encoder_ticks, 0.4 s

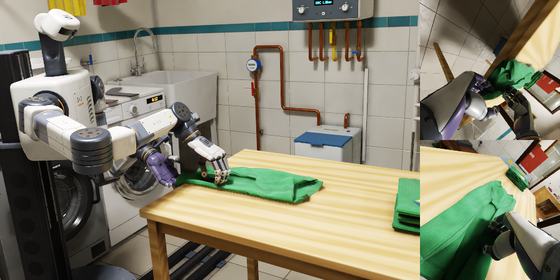R joints 80 47 -83 111 47 -86 81, 581 -201 818, 0 -1 -100, 96 -29 1, 28, tips 15 25 124, 21 69 125, 4 69 125, -13 69 122, -28 71 109. L joints 3 -4 -44 120 -7 -55 172, 473 -131 828, 66 -70 27, -34 5 94, 38, tips 15 -20 124, 21 -73 125, 4 -74 125, -12 -74 122, -27 -76 109. Torso joints 543. Base. Camera 704 -1453 1314, -10 95 -28, 99 8 -7
2962,2582,1099,3306,2581,1072,2969,28,15,25,124,21,69,125,4,69,125,-13,69,122,-28,71,109,2079,2007,1546,3413,1972,1422,4010,38,15,-20,124,21,-73,125,4,-74,125,-12,-74,122,-27,-76,109,543,0,0,2048

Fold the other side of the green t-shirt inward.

2961,2582,1099,3305,2581,1073,2969,14,16,35,122,21,64,124,4,66,124,-13,64,122,-28,66,109,2079,2009,1548,3415,1975,1421,4010,38,15,-20,124,21,-73,125,4,-73,125,-12,-74,122,-28,-76,109,543,0,0,2048
